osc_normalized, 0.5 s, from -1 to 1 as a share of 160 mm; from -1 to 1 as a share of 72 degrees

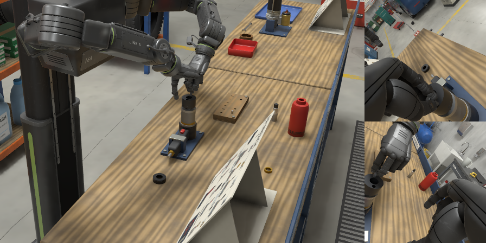R 436 -2 251, 3 17 -98, 46 87 17, 38, tips 12 5 104, 13 73 106, 6 36 62, -8 34 55, -18 33 50. L 374 151 182, 0 -6 -100, 0 100 -6, 0, tips 13 -32 104, 20 -41 105, 5 -45 105, -9 -35 51, -18 -34 46. Base. Camera 1070 -1224 920, -41 77 -49, 87 48 4

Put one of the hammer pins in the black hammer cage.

[0.000, 0.000, 0.000, 0.000, 0.000, 0.000, 0.06, 0.000, 0.000, 0.000, 0.000, 0.000, 0.000, 0.000, 0.000, 0.000, 0.000, 0.000, 0.000, 0.000, 0.000, 0.000, -0.003, -0.005, -0.050, 0.003, 0.001, 0.000, 1.00, 0.000, 0.000, 0.000, 0.000, 0.000, 0.000, 0.000, 0.000, 0.000, 0.000, 0.000, 0.000, 0.000, 0.000, 0.000, 0.000, 0.000, 0.000]
